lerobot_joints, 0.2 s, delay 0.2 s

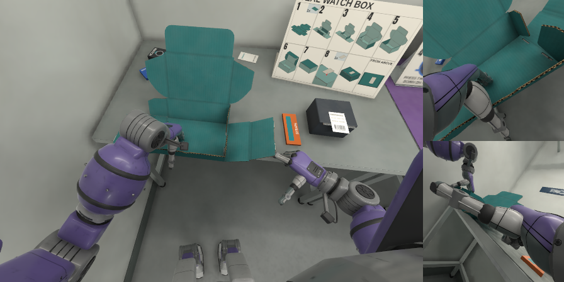R joints -20 29 11 100 129 -47 -109, 304 -238 853, 52 46 -72, 54 48 69, 41, tips 123 19 41, 29 109 122, 5 40 64, -10 37 59. L joints 22 19 -31 120 11 -92 24, 370 82 878, -19 5 -98, -95 23 19, 96, tips 15 13 123, 21 -106 124, 4 -107 125, -13 -107 121. Torso joints 510. Base. Head -6 60. Camera 102 -7 1388, 50 -5 -87, -10 -99 0
{"right_j1.pos": -20.4, "right_j2.pos": 29.0, "right_j3.pos": 11.4, "right_j4.pos": 99.9, "right_j5.pos": 128.7, "right_j6.pos": -46.8, "right_j7.pos": -109.2, "right_grip.pos": 43, "right_thumb_x.pos": 123.2, "right_thumb_y.pos": 18.7, "right_thumb_z.pos": 41.3, "right_index_x.pos": 29.0, "right_index_y.pos": 109.3, "right_index_z.pos": 121.6, "right_middle_x.pos": 5.2, "right_middle_y.pos": 39.7, "right_middle_z.pos": 64.1, "right_ring_x.pos": -9.7, "right_ring_y.pos": 37.3, "right_ring_z.pos": 59.1, "left_j1.pos": 22.2, "left_j2.pos": 18.6, "left_j3.pos": -31.0, "left_j4.pos": 119.9, "left_j5.pos": 10.9, "left_j6.pos": -92.1, "left_j7.pos": 23.7, "left_grip.pos": 100, "left_thumb_x.pos": 15.2, "left_thumb_y.pos": 13.0, "left_thumb_z.pos": 122.8, "left_index_x.pos": 21.3, "left_index_y.pos": -105.6, "left_index_z.pos": 124.3, "left_middle_x.pos": 3.8, "left_middle_y.pos": -106.8, "left_middle_z.pos": 124.9, "left_ring_x.pos": -12.5, "left_ring_y.pos": -106.7, "left_ring_z.pos": 121.5, "t1.pos": 510.3, "forward.pos": 0.0, "left.pos": 0.0, "turn_left.pos": 0.0, "pan.pos": -5.8, "tilt.pos": 60.2}

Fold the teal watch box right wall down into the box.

{"right_j1.pos": -17.5, "right_j2.pos": 34.8, "right_j3.pos": 9.7, "right_j4.pos": 101.5, "right_j5.pos": 127.6, "right_j6.pos": -47.9, "right_j7.pos": -103.6, "right_grip.pos": 43, "right_thumb_x.pos": 123.5, "right_thumb_y.pos": 18.9, "right_thumb_z.pos": 41.8, "right_index_x.pos": 28.8, "right_index_y.pos": 110.5, "right_index_z.pos": 121.0, "right_middle_x.pos": 5.2, "right_middle_y.pos": 39.7, "right_middle_z.pos": 64.0, "right_ring_x.pos": -9.7, "right_ring_y.pos": 37.3, "right_ring_z.pos": 59.0, "left_j1.pos": 22.5, "left_j2.pos": 18.4, "left_j3.pos": -30.9, "left_j4.pos": 118.9, "left_j5.pos": 11.4, "left_j6.pos": -92.4, "left_j7.pos": 23.5, "left_grip.pos": 100, "left_thumb_x.pos": 15.0, "left_thumb_y.pos": 11.8, "left_thumb_z.pos": 123.2, "left_index_x.pos": 21.2, "left_index_y.pos": -105.3, "left_index_z.pos": 124.6, "left_middle_x.pos": 3.9, "left_middle_y.pos": -109.8, "left_middle_z.pos": 125.9, "left_ring_x.pos": -12.5, "left_ring_y.pos": -106.5, "left_ring_z.pos": 121.5, "t1.pos": 509.9, "forward.pos": 0.0, "left.pos": 0.0, "turn_left.pos": 0.0, "pan.pos": -5.8, "tilt.pos": 60.2}
